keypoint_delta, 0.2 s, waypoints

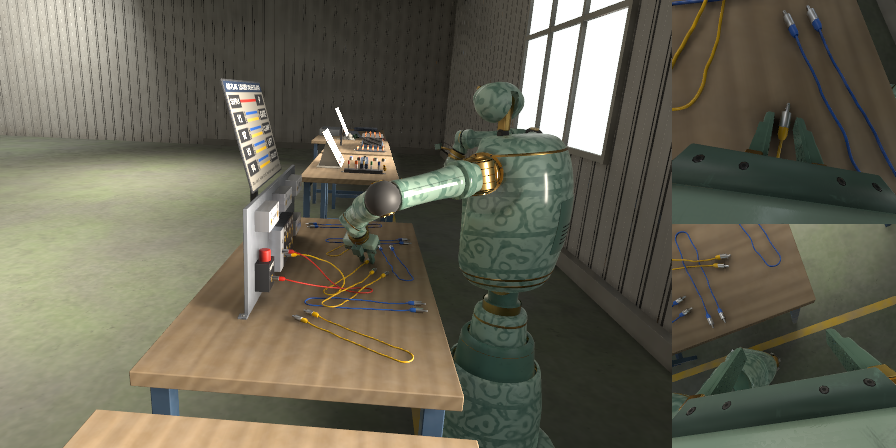R 450 361 1991, -40 91 9, 20 -1 98, 110. L 127 553 1561, 28 80 53, 89 0 -46, 28. Base. Camera 1429, 1 27 96, 100 -4 0

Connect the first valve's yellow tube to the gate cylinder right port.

R499500500 L500504500481501509519501489
